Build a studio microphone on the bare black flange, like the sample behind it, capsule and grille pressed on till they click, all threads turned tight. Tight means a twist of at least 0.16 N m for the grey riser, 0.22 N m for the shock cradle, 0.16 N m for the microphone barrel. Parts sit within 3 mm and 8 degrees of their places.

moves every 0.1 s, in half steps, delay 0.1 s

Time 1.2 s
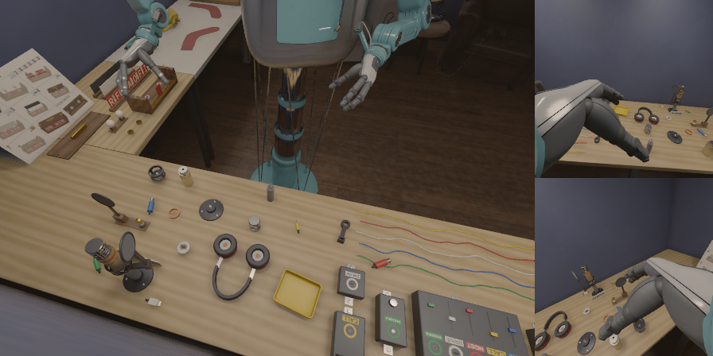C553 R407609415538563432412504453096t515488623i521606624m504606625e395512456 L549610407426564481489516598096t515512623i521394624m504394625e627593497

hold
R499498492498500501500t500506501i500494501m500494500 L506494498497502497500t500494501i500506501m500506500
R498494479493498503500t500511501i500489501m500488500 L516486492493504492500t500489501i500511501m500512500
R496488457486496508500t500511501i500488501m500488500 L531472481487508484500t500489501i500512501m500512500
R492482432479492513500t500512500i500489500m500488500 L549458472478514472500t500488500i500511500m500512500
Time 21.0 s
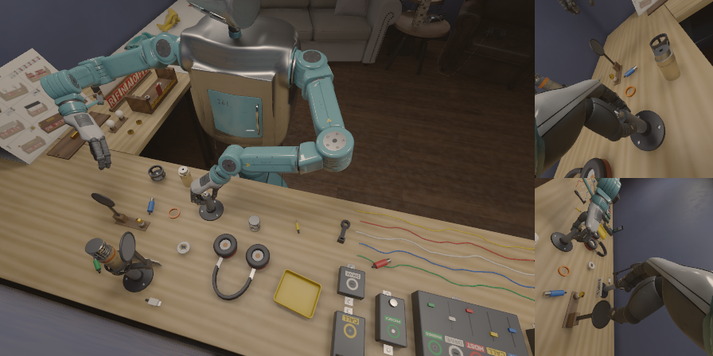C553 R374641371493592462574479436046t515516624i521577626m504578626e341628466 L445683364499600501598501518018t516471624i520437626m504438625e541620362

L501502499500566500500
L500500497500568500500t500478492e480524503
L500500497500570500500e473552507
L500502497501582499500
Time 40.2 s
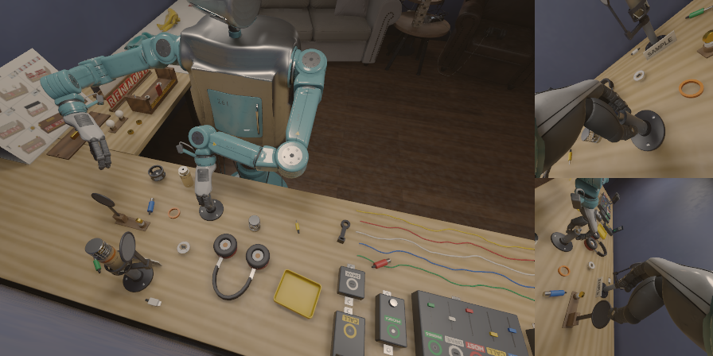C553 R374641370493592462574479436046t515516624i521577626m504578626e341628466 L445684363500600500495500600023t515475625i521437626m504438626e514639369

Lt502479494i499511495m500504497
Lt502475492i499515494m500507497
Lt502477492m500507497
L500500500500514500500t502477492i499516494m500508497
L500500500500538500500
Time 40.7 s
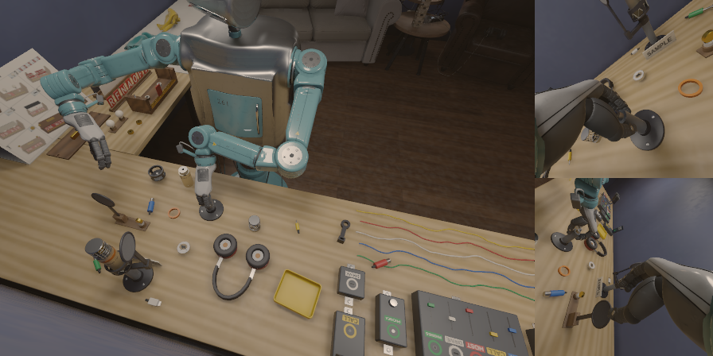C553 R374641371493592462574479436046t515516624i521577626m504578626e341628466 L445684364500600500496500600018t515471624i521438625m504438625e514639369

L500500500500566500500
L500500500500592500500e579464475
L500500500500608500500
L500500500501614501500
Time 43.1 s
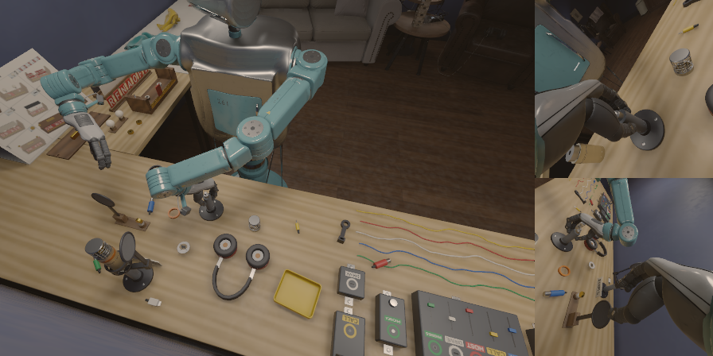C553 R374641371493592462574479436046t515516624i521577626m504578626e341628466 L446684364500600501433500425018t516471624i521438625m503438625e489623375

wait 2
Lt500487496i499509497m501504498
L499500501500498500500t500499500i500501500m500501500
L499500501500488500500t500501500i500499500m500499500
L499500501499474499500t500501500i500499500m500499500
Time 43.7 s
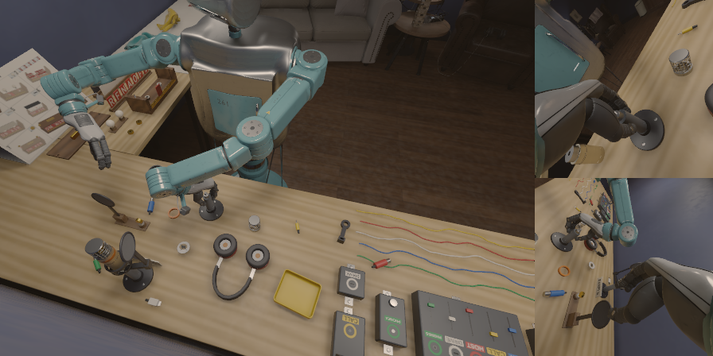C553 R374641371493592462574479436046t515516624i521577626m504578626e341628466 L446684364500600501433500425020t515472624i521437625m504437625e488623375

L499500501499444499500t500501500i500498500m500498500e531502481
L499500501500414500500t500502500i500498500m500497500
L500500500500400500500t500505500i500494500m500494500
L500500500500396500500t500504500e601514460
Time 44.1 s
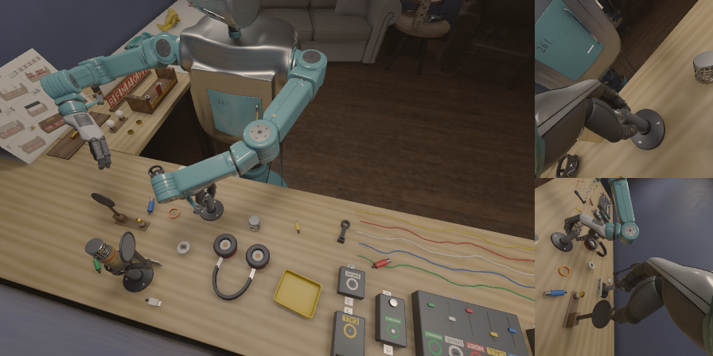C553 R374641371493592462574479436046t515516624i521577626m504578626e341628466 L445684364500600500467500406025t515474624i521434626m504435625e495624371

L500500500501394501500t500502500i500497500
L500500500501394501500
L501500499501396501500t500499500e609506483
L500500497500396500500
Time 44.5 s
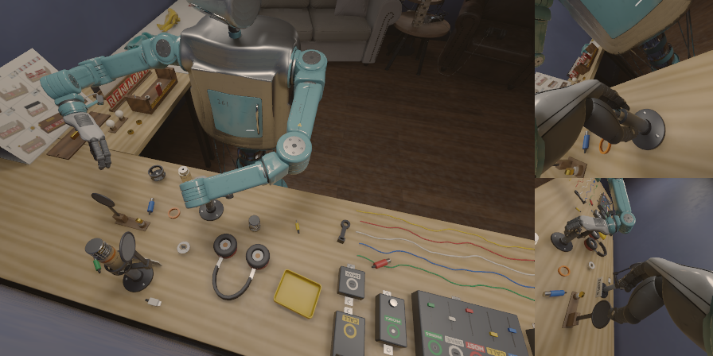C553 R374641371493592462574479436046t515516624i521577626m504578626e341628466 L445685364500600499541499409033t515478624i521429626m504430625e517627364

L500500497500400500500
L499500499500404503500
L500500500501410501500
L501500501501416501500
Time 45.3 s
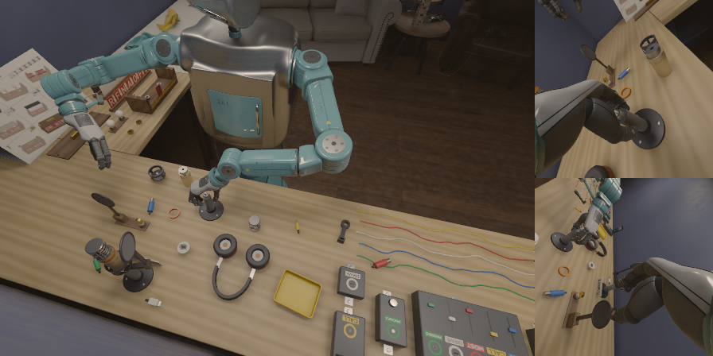C553 R374641371493592462574479436046t515516624i521577626m504578626e341628466 L446685364501600500598499519032t515477624i521429626m504430625e540624363

L500498497499398501500
L500500497500394500500
L501500499500394500500
L503500500499394499500e409536519
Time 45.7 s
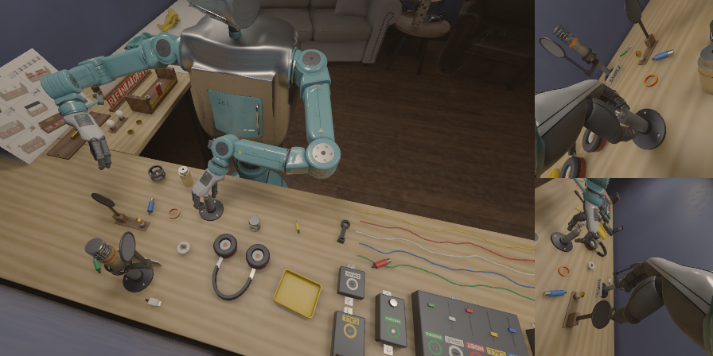C553 R374641371493592462574479436046t515516624i521577626m504578626e341628466 L446684363500600501561500579032t515477624i521429626m504430625e533634365

L503500503499398499500e406524522
L500500503499430499500
L501500501500470497500
hold
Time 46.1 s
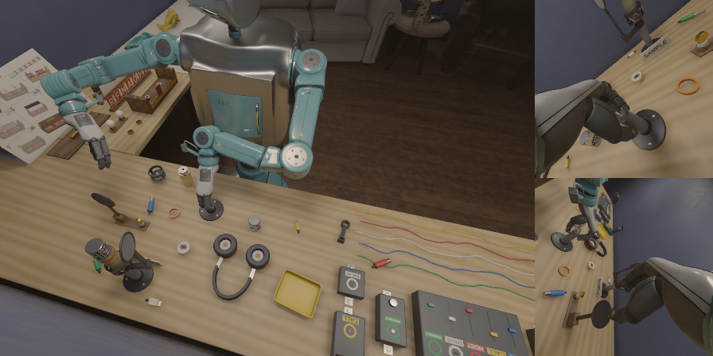C553 R374641371493592462574479436046t515516624i521577626m504578626e341628466 L446684364499600500498500600032t515477624i521429626m504430625e517639369

hold
Lt500499500i500503500m500502500
Lt500496500i500506500m500505500
Lt500496500i500506500m500505500
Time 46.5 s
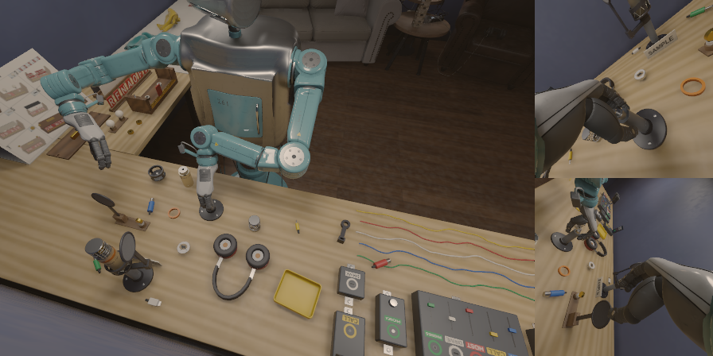C553 R374641371493592462574479436046t515516624i521577626m504578626e341628466 L446684364500600500496500600031t515477624i521430626m504430625e516640369

Lt500496500i500506500m500505500
Lt500501500i500506500m500505500
Li500501499m500505500
Lm500505500
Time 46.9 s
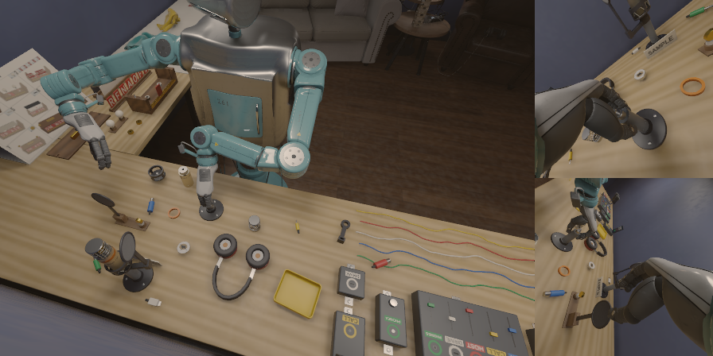C553 R374641371493592462574479436046t515516624i521577626m504578626e341628466 L446684364500600500496500600023t515474624i522436626m504437625e516640369

Lm500505500
Lm500506500
Lt500496500i499502500m500501499
Lt501487497i499508498m500503497
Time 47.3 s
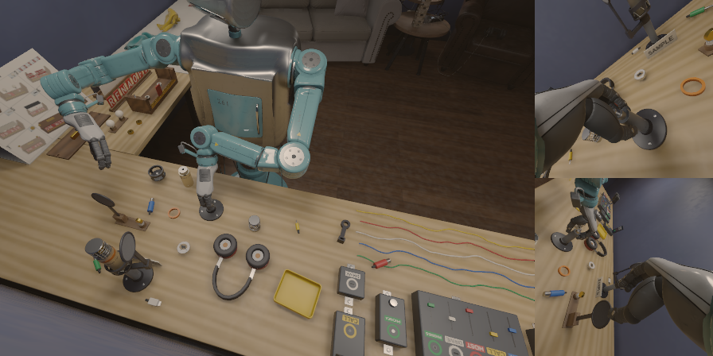C553 R374641371493592462574479436046t515516624i521577626m504578626e341628466 L446684364500600500496500600021t515475624i522435625m504442626e516640369

Lt501483496i499510497m501504497
Lt502482495i499512496m501506497
L499500499500518500500t502479493i499514495m501507497e514486492
L499500499500542500500m500507497
L497500497500570500500t502477492i500516494m500508497
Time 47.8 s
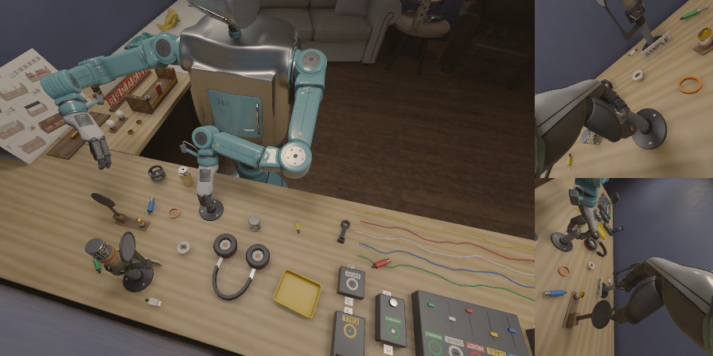C553 R374641371493592462574479436046t515516624i521577626m504578626e341628466 L446684364500600500505500600017t515472624i521437625m504443625e517639368

L497500497500592500500e579466478
L497500497501604501500t502478493i500515495m501506497
L496500499501606501500t503475491i499517494m501507497
L497500500501604501500t504472489i498519493m501508496e561456491
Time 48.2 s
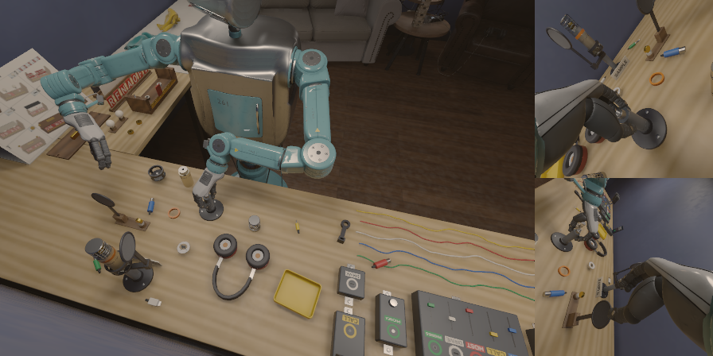C553 R374641371493592462574479436046t515516624i521577626m504578626e341628466 L446684363501600500566499575016t515472624i522437625m504444625e532632365

L497502503500602500500t504471488i498520492
L497502503500594500500e511442489
L497500503501582501500t503472489
L497500503501574501500
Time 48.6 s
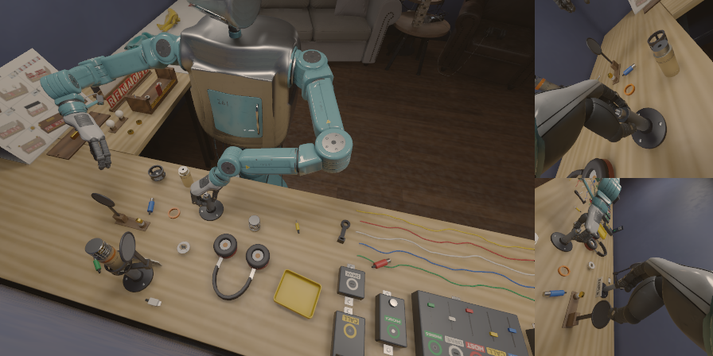C553 R374641370493592462574479436046t515516624i521577626m504578626e341628466 L446685363501600500599499514016t515471624i522436625m504443625e540622362

L499500501500574500500
L497500503500576500500
L497500503500578500500
L499500504500588500500
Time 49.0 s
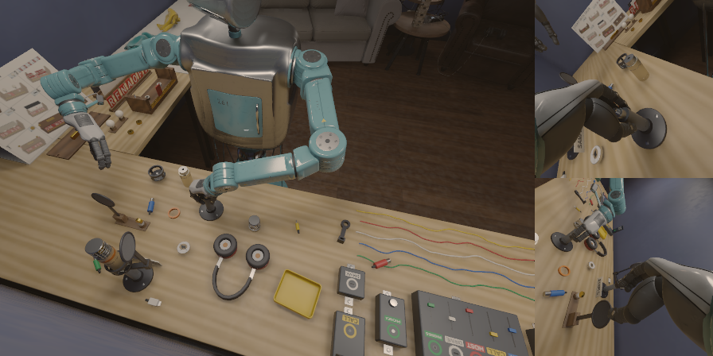C553 R374641371493592462574479436046t515516624i521577626m504578626e341628466 L445685363500600500592500462016t515471624i522436625m505443625e536620362

L499500504500600500500
L500500503500606500500
L501500504500608500500
L501500504499606501500
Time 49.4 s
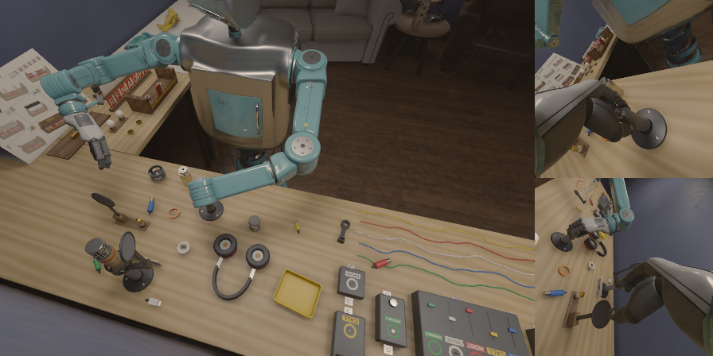C553 R374641371493592462574479436046t515516624i521577626m504578626e341628466 L445685364500600501544501410016t515471624i522436625m505443625e520626363

L503500503497602500500e395484530
L503500503499586499500
L504500501499570499500m500506497
L506500500499558499500
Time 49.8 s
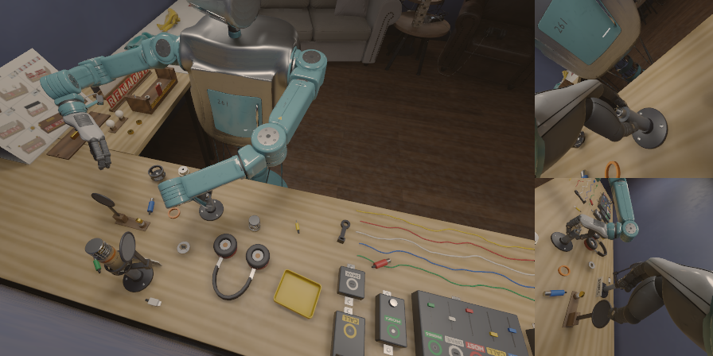C553 R374641371493592462574479436046t515516624i521577626m504578626e341628466 L444685365499600501478501402015t520472624i521436625m505446624e499624370

L506500500497550497500t496471488i499521491m500503498
L507500499497544497500
L509500497497540500500t495471488m500501500
L507500496497534500500
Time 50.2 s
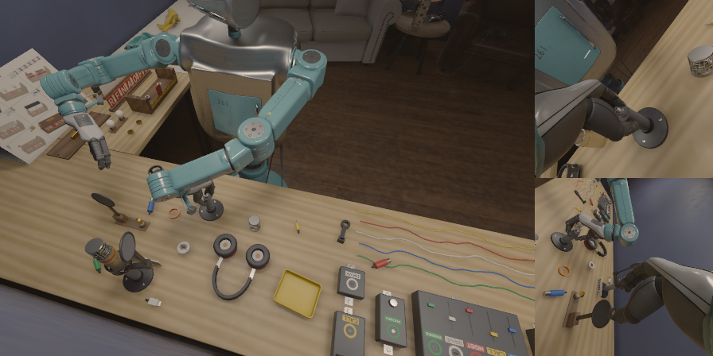C553 R374641371493592462574479436046t515516624i521577626m504578626e341628466 L444685365500600501446501416014t521471624i519436625m504448623e490623374

L507500496499528499500t493472488i501522491
L507500496497518497500
hold
L506500497497502500500t492472489i501523491m500499501
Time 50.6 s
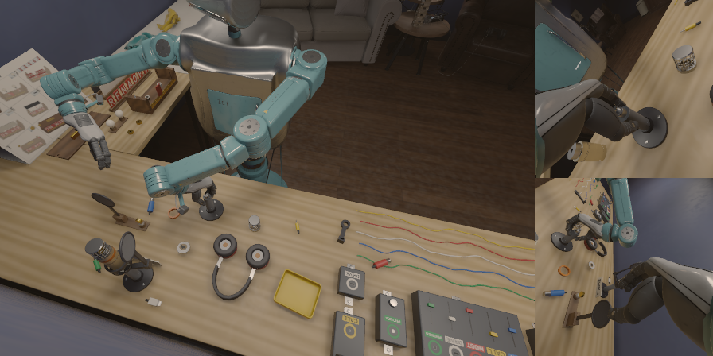C553 R374641371493592462574479436046t515516624i521577626m504578626e341628466 L444685365500600501433501425013t521471623i519436625m504448623e487623376

hold
Lt491472488
Lt493478492i500517494m500499500
Lt497492498i499506498
L504500496497498500500t500501500i499500500
L504500496497490500500t500501500i499499500m500499500
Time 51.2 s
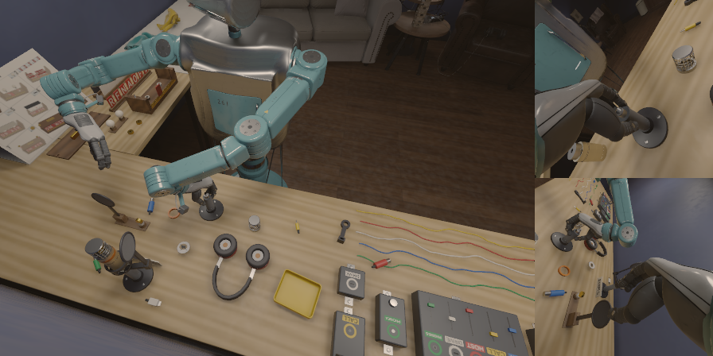C553 R374641371493592462574479436046t515516624i521577626m504578626e341628466 L444685365500600501434501425015t521472624i521436625m504448623e487623376

L504500496499476499500t500501500i500498500m500498500e513494490
L503502494499448499500t500501500i500497500m500497500
L501502493497422500500t499504500i500494500m500491501
L501502493497408500500t497505500m500482501
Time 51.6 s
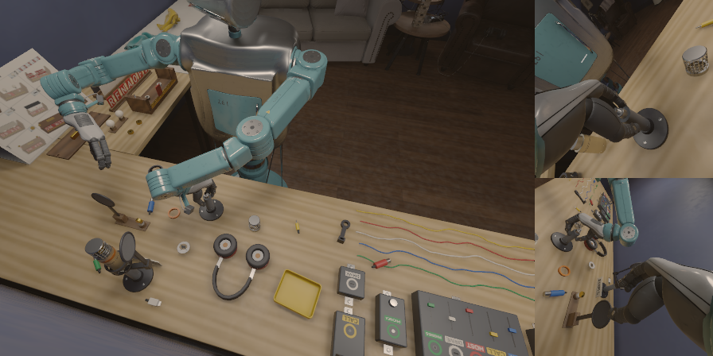C553 R374641371493592462574479436046t515516624i521577626m504578626e341628466 L445685365500600501449501414020t521475624i520433625m504445624e490622374

L503500494499410499500t495504500m500484501e585510461
L501498496500442500500t496500500i501500500m500492501
L500498497500476500500
Lt499498500
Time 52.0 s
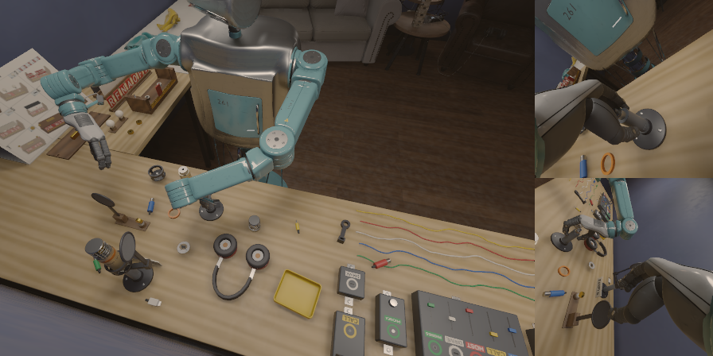C553 R374641370493592462574479436046t515516624i521577626m504578626e341628466 L445684364500600500503500400035t516479624i521429625m504428625e504624367

Lm500501500
Lt499497500i500502500m500503500
Lt499496500i500504500m500505500
Lt500496500i500504500m500505500
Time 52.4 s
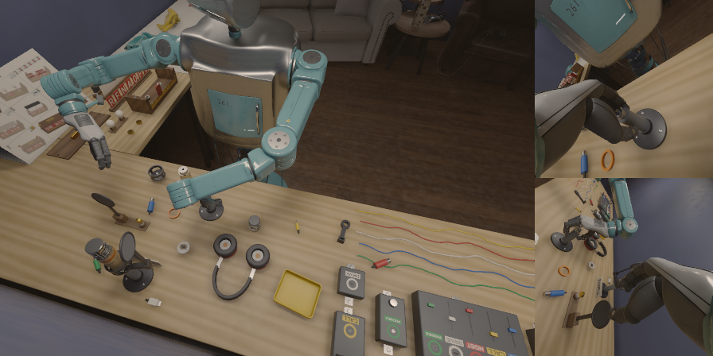C553 R374641371493592462574479436046t515516624i521577626m504578626e341628466 L445684364500600500506500400030t515476624i521430625m504431625e505625367

Lt500496500i500504500m500505500
Lt500496500i500504500m500505500
Lt500502500i500505500m500505500
Lt500502500i500499500m500505500
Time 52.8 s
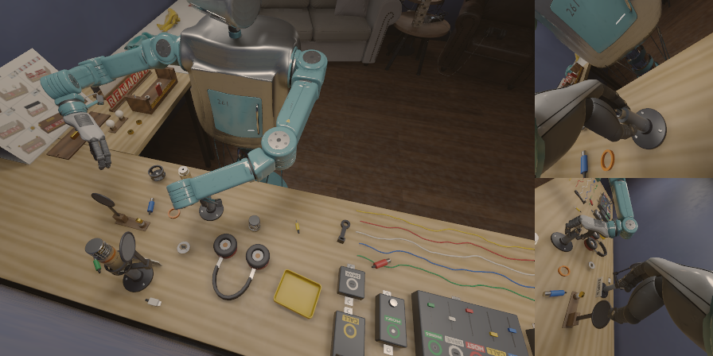C553 R374641371493592462574479436046t515516624i521577626m504578626e341628466 L445684364500600500506500400022t515473624i521434626m504437625e505625367

Li500499500m500505500
Lm500505500
Lt500499500i500501500m500501500
Lt501487497i499509498m500504498
Lt502476493i499516495m500507496
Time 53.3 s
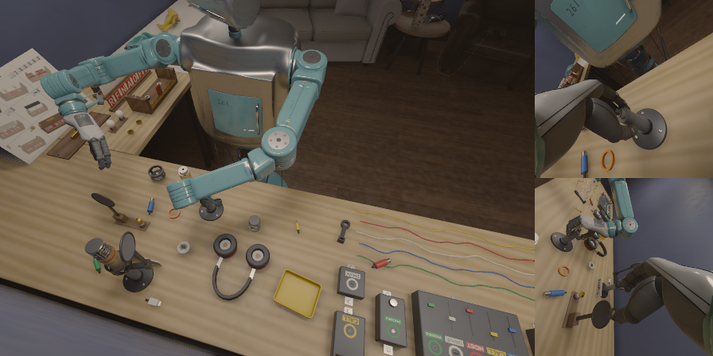C553 R374641371493592462574479436046t515516624i521577626m504578626e341628466 L445684364500600500506500400022t515475624i521434626m504442626e505625367

L501500499500504500500t502476492i499516494m501508495
L501500501500524500500t503478493m501508496
L501500501500540500500i499516495
L501500501500528500500t502476492i499518494m500508497
